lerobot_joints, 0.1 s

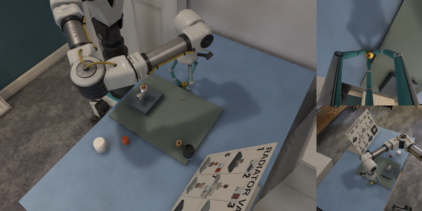R joints 84 38 -80 103 -99 95 -18, 498 -83 19, 0 0 -100, -15 -99 0, 26, tips 0 -19 199, 16 10 199, -17 10 199. Torso joints 265. Base. Camera 817 -674 779, -37 46 -81, 82 57 -5
{"j1.pos": 84.0, "j2.pos": 38.0, "j3.pos": -79.8, "j4.pos": 103.4, "j5.pos": -99.3, "j6.pos": 94.7, "j7.pos": -17.5, "grip.pos": 15, "thumb_x.pos": 0.0, "thumb_y.pos": -19.3, "thumb_z.pos": 199.3, "index_x.pos": 16.2, "index_y.pos": 9.7, "index_z.pos": 199.2, "middle_x.pos": -17.3, "middle_y.pos": 9.8, "middle_z.pos": 199.0, "t1.pos": 264.8, "forward.pos": 0.0, "left.pos": 0.0, "turn_left.pos": 0.0}

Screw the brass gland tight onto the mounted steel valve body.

{"j1.pos": 84.1, "j2.pos": 38.0, "j3.pos": -79.8, "j4.pos": 103.4, "j5.pos": -99.3, "j6.pos": 94.7, "j7.pos": -17.5, "grip.pos": 4, "thumb_x.pos": 0.0, "thumb_y.pos": -14.0, "thumb_z.pos": 199.3, "index_x.pos": 11.3, "index_y.pos": 7.2, "index_z.pos": 199.2, "middle_x.pos": -12.7, "middle_y.pos": 7.4, "middle_z.pos": 199.1, "t1.pos": 264.8, "forward.pos": 0.0, "left.pos": 0.1, "turn_left.pos": 0.0}
